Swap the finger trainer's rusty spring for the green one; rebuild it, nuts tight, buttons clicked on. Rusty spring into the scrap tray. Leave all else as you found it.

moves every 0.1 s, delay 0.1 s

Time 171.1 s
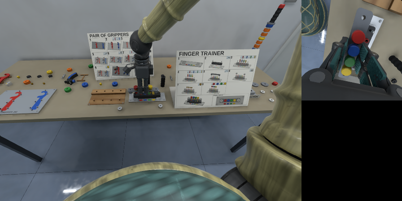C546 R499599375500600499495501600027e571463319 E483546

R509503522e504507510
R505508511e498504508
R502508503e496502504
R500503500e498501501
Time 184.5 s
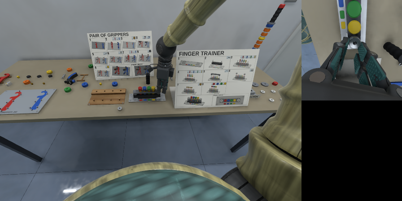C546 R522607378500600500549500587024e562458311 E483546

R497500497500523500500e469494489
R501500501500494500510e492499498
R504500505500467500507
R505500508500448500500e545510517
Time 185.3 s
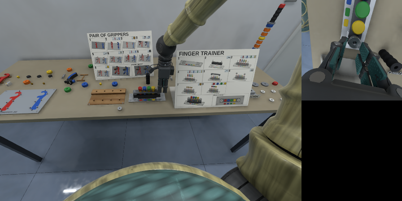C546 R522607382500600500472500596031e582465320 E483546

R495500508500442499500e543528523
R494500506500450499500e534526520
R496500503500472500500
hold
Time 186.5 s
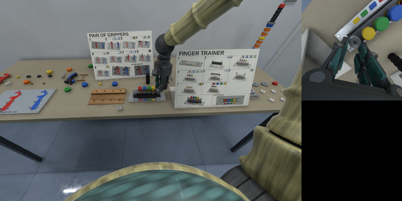C546 R522607383500600500458500591024e582466320 E483546

R500499490500558500500e450477477
R498499490500558500500e448481478
R496499491500558500500e446485478
R495499493500553500500e448489480
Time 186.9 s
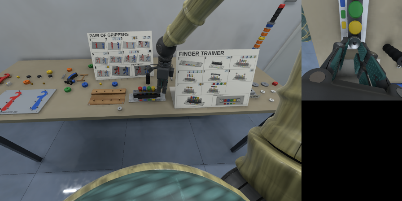C546 R522607378500600500545500589024e560457310 E483546

R497499496500529500500e465494488
R500500500500500500510e486498496
R503500504500471500507e516503506
R505500507500451500500e542508515
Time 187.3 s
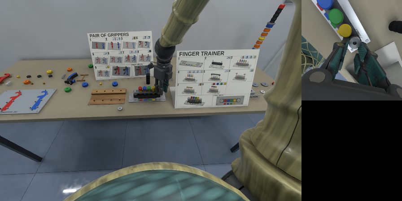C546 R521607377500600500567500574032e554456309 E483546

R505500509500443500500e553512520
R502500510501442500500e553516522
R499500510501442499500e551520523
R497500509500442499500e548523523
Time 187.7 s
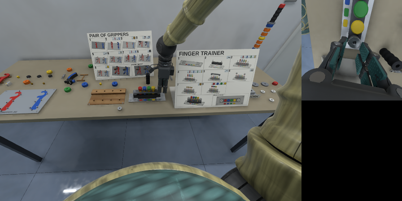C546 R522607382500600500487500599031e577463318 E483546

R495500508500443500500e545526524
R494500507500447500490e539525521
R497500503500471500500e520515511
R500500500500501500500
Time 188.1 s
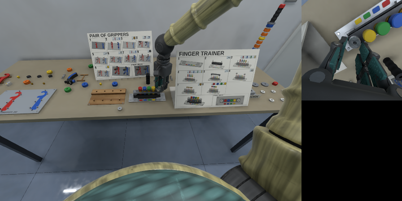C546 R520607385500600500419500558025e592473326 E483546

R502500496500529500500e480485489
R504500493500549500500e466477481
R504499491500557500496e457474477
R502499490500558500500e451476477
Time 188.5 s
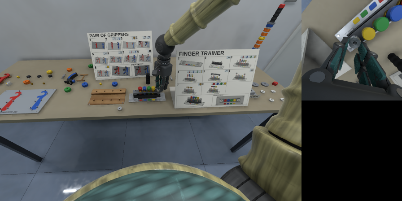C546 R522607383500600500459500591024e580464319 E483546

R500499490500558500500e448479477
R498500490500558500500e447483478
R496499491500558500500e445487479
R495499493499553500500e449491481
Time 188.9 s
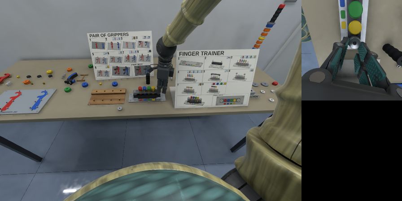C546 R522607378500600500545500589024e556457309 E483546

R497499497499529500500e465496488
R500500500500500500510e487499496
R504500504501471500506e517502506
R505500507501451499500e542506515
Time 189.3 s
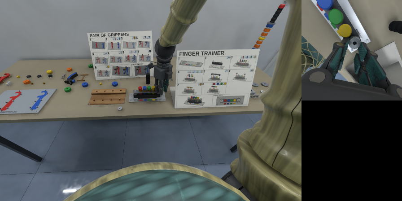C546 R521607378500600500567500574032e551456307 E483546

R504500509500443499500
R502500510500442500500
R499500510500442500500e552518523
R497500509500442499500e550522524
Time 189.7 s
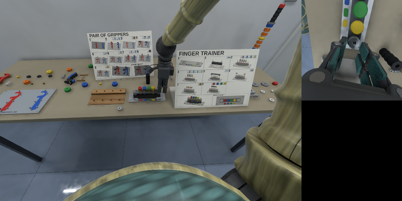C546 R522607382500600500487500599030e574462317 E483546

R495500508500443500500e546524523
R494500507500447500490e540524521
R497500503501471500500
R500500500500500500500
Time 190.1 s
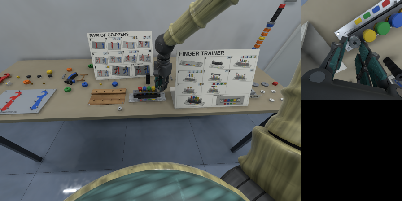C546 R520607385500600500419500558025e589471324 E483546

R502500496500529500500e479487489
R504500493500549500500e464478481
R504500491500557500500e454476477
R502500490500559500500e450478477
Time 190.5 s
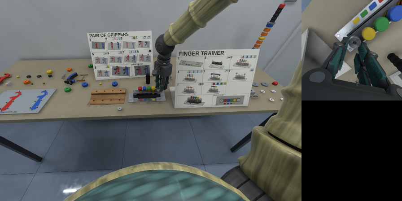C546 R522607382500600500469500595024e576463318 E483546

R500500490500558500500e447481478
R498500490499558499500e445485478
R496500491499558499500e444489479
R495500493500553500500
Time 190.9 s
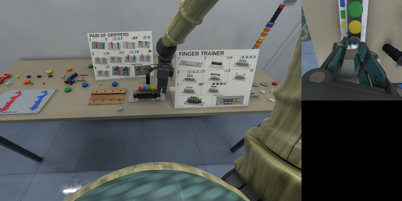C546 R521607378500600500555500583024e553456308 E483546

R497500497500529500500e464496488
R500500500500500500510e486499496
R503500504500471500506e516502507
R505500507500451499500e541505516
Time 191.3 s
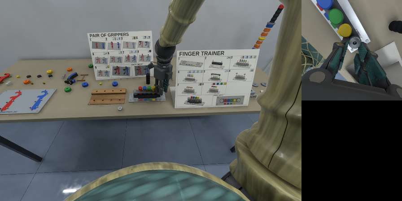C546 R521607377500600500567500574035e547456306 E483546

R504500509500443499500e552509520
R502500510500442500500e552512521
R499500510500442500500e551515522
R498500509501442500500e549518522
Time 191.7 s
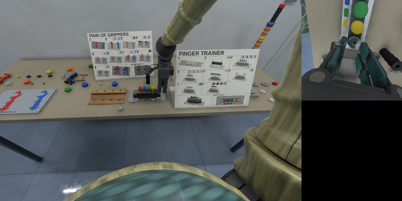C546 R522607382500600500476500597030e570461316 E483546

R496500509501443500500e547522522
R494500507500448500490e541523521
R496500503500471500500e522513512
R499500499500500500500
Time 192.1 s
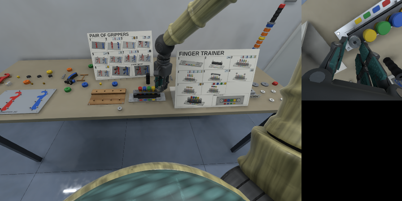C546 R520607385500600500420500560026e586469323 E483546

R502499495500529500500e478487489
R504499493500549500500e463480480
R504499491500557500500e454478477
R502499490500559500500e450480477
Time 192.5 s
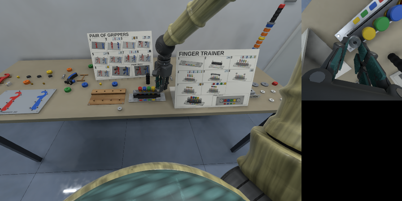C546 R522607382500600500469500595024e572462317 E483546

R500499491500558500500e447484478
R498499491500557500500e447488478
R496499491500558500500e445491479
R495499493500553500500e448494481
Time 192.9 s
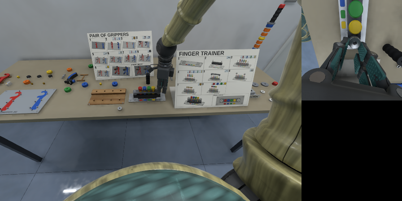C546 R522607379500600500545500589024e549456307 E483546

R497499496500529500500e464498488
R500500500500500500510e486500496
R503500504500471500507e517501507
R505500507500451499500e542503515
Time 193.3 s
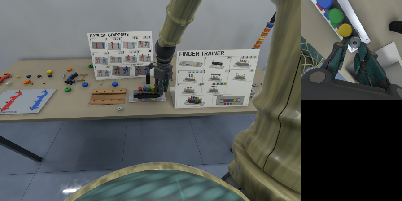C546 R521607378500600500567500574031e544456305 E483546

R504500509500443499500e552507520
R502500510500442500500e553510521
R499500510500442500500e551513522
R497500509500442500500e549517522
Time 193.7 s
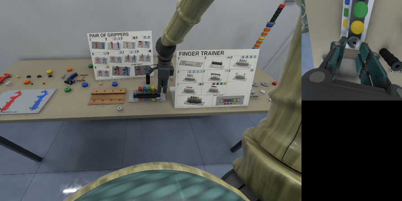C546 R522607382500600500487500599031e566460315 E483546

R495500508500443500500e548520522
R494500507500447500500e543521521
R496500504501467500500e525513513
R499500501501489500500e508504504
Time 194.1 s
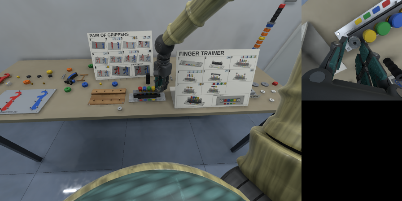C546 R520607385500600500419500559031e583467322 E483546

hold
hold
R500500500500505500490
R501500498499512500500
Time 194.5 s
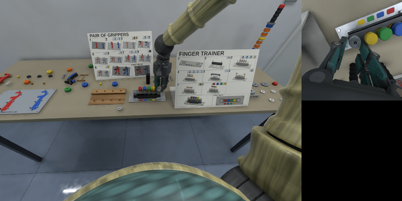C546 R520608385500600501417499556031e582467322 E483546

R502499495499530500500e478488488
R505499493500549500500e463482481
R504499491500556500500e454480478
R502499490500557500500e451483478
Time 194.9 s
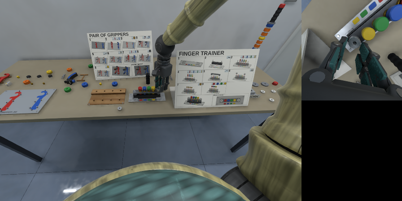C546 R522607383500600500459500591031e568460315 E483546

R501500491500558500500e449487478
R499500491500558500500e448490479
R496500491500558500500e446493480
R495500493500553500497
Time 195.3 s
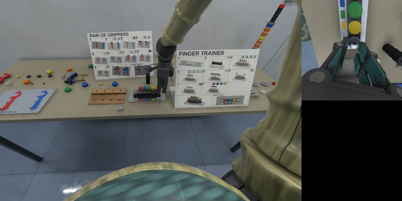C546 R522607379500600500545500589024e546456306 E483546

R497500496500529500500e464500488
R500500500500500500510e486501497
R504500504500471500507e516501507
R505500507500451499500e541502516
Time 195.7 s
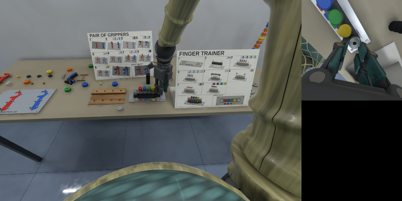C546 R521607378500600500560500580034e540456304 E483546

R504500509500443499500e551505520
R502500510500442499500e552508521
R499500510500442500500
R497500509500442500500
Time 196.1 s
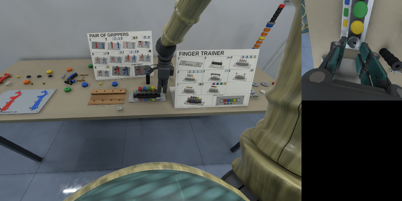C546 R522607382501600500487500599031e563459314 E483546

R495500508500442500500e547517521
R493500507500447500490e544519521
R497500504500472500500e524511512
R500500500501501500500e500499499
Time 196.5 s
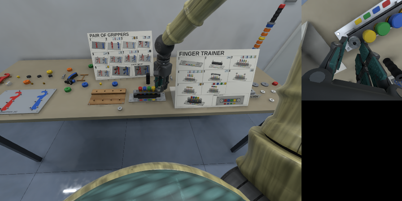C546 R520607385500600500420500559024e579466321 E483546

R502500495501529500500e477489488
R504500493500549500500e460483481
R504500491500557500496e452482478
R503500490500559500500e450485478
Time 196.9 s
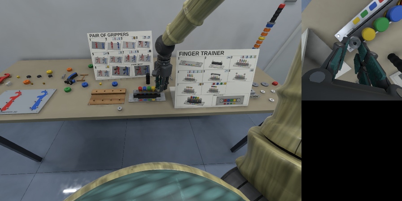C546 R522608382500600500469500595024e565460314 E483546

R501499490499558500500
R498499491499558500500
R495499491500558500500e445495480
R494499493500553500500e451498482
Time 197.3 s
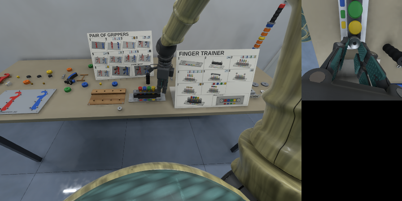C546 R522607378500600500546500589024e542456305 E483546

R497500496500528500500e473500491
R501500500500499500510e501500500
R504500504500471500507e527500509
R505500507500451499500e545502516
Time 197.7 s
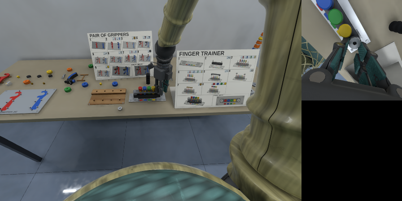C546 R521607378500600500567500574030e540456304 E483546

R504500509500443499500e552505520
R502500510500442500500e552508521
R499500510500442500500e551511521
R497500509500442500500e550514522
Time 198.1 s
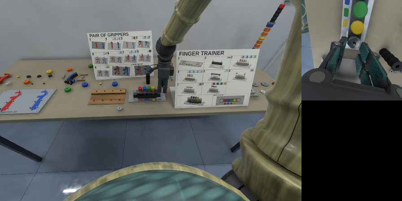C546 R522607382500600500487500599031e563459313 E483546

R495500508500443500500e548517522
R494500507501448500490e542519520
R496500504501471500500
R500499500500500500500
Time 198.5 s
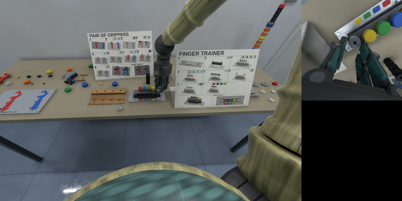C546 R520608385500600501420500560028e579466321 E483546

R502499495500529500500
R504499492500549500500e461482481
R503499491500557500496e455483479
R502499491500559500500e451485478
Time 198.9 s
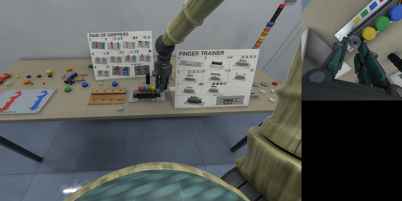C546 R522608383500600500458500591024e565460314 E483546

R500499490500558500500
R498499490500558500500
R496499491500558500500e447495480
R495499493500552500500
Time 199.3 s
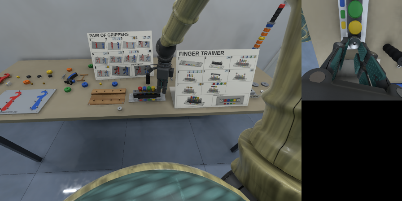C546 R521608378501600500555500583024e542456305 E483546

R497500497500529500500
R500500500500500500510
R504500504500471500507
R505500507500451500500e547501517
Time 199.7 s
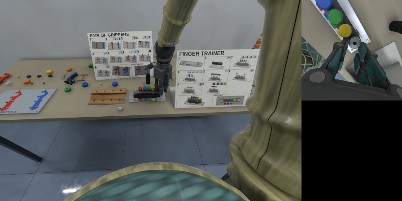C546 R521608377501600500567500574030e540456305 E483546

R504500509500443500500e555505520
R502500510500442500500e553508520
R499500510500442500500e551511521
R497499509501442500500e549514522
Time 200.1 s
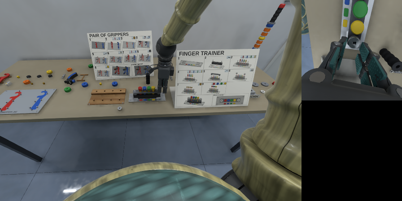C546 R522608382500600500476500597031e563459314 E483546

R495500508501443500500e548518522
R494500507500447499490e542520521
R497500504500471499500
R500500500500501500500
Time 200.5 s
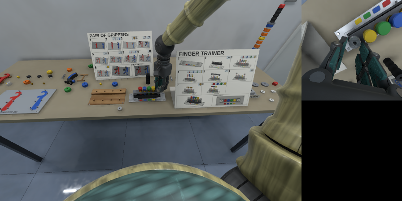C546 R520607385501600500419500559025e579466321 E483546

R502500495500529500500
R504500492500549500500e462482481
R504499491500557500496e455482478
R502499491500558500500e450484478
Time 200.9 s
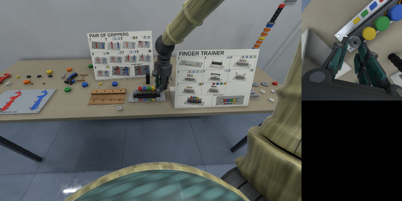C546 R522608382500600500469500595024e565460315 E483546

R500499491500558500500e448488478
R498499490500558500500e447491478
R495499491500558500500e446494479
R494499493500553500500e450498482
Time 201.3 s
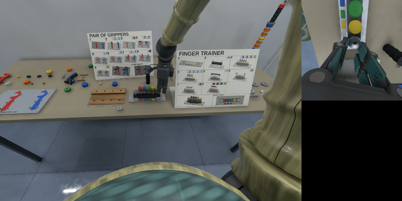C546 R522608378500600500545500589024e542456305 E483546

R497500497500529500500
R500500500500500500510
R503500504500471500507
R505500507500451499500e545502516
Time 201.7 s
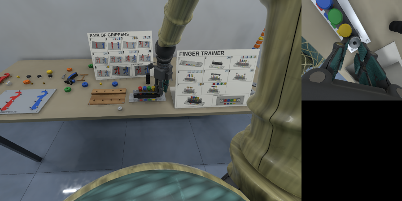C546 R521607377500600499567500574034e540456305 E483546

R504500509501443499500e553505520
R502500510500442500500
R499500510500442500500
R497500509500442500500e550515522
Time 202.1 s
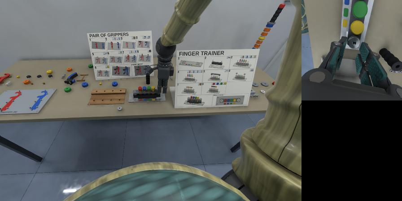C546 R522608382500600500476500597031e563459314 E483546

R495500508500442500500e550518522
R495500507500447500500e544520521
R496500504501468500500e526513513
R498499501501489500500e508504504
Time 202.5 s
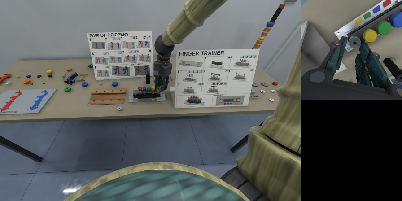C546 R520608385500600500419500559031e580466322 E483546

hold
hold
R501501500500505500490
R501500498500512500500
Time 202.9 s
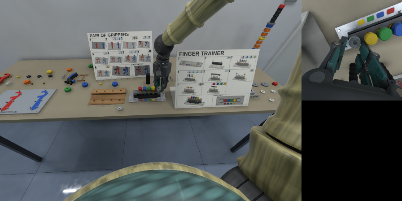C546 R520608385500600501417500556031e580466321 E483546

R502499495500530500500
R504499493500548501500e464484482
R503499491500557500500e457483479
R502499491499559500496
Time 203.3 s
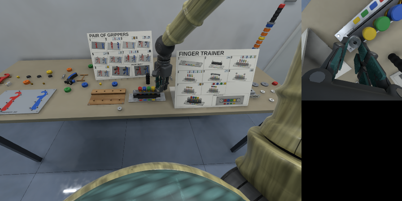C546 R522608383500600500458500591024e565460315 E483546

R500499491500558500500
R498499490500558500500e447491478
R496499491500558500500e448495480
R495500493500553500500e451498482
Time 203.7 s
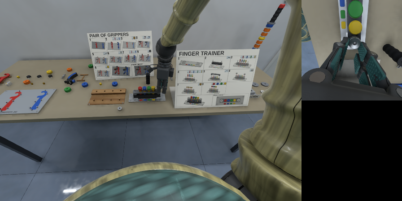C546 R522608378500600500545500589024e543456306 E483546

R497499496500529500500e472499490
R500499500500500500510e499500499
R504500504500471500507e527500510
R505500507500451500500e546502517
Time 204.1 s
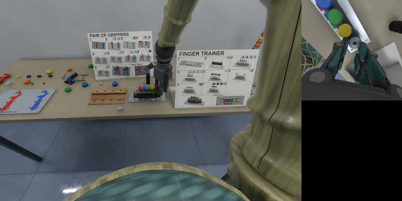C546 R521608378501600500560500580031e541456305 E483546

R504500509500443500500e552505520
R502500510500442499500e552509521
R499500510500442499500e551512521
R497500509500442500500e550515522
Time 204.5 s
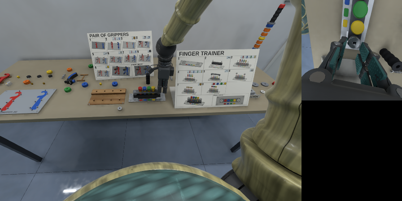C546 R522608382501600500487500599031e563459314 E483546

R495500508500442500500e548518522
R494500507500447500490e542519520
R497500504500472500500e523511511
R500500500500501500500
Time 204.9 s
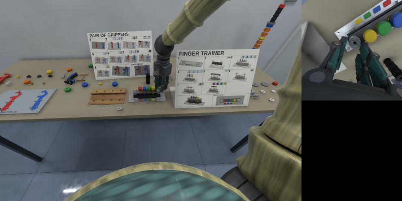C546 R520608385500600500420500559025e580466321 E483546

R502500495501529500500
R504500492500549500500e462482480
R504500491500557500496e456483479
R502500491500558500500e451484478
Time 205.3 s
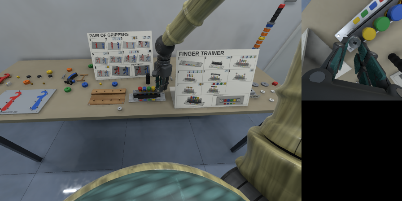C546 R522608383500600500458500591024e566460315 E483546

R500499491500558500500e448487478
R498499491500558500500e447491479
R496499491500558500500e446494480
R495499493500553500500e450497482
